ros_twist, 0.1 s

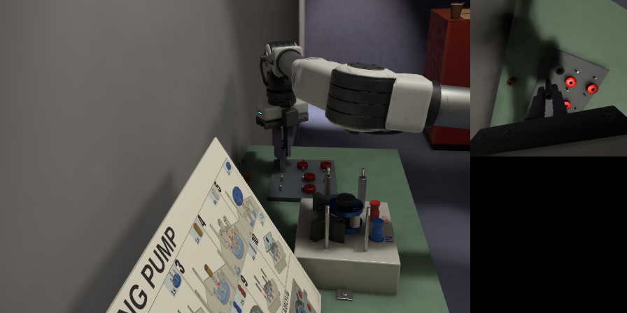R 741 -290 914, -1 0 -100, -81 -58 0, 14. Base. Camera 645 715 1348, 19 -90 -40, -98 -18 -5

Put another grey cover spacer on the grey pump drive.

twist: {linear: {x: 0.000, y: 0.000, z: 0.000}, angular: {x: 0.00, y: 0.00, z: 0.00}}
gripper: {position: 0.000}
cmd_vel: {linear: {x: 0.000, y: 0.000}, angular: {z: 0.00}}
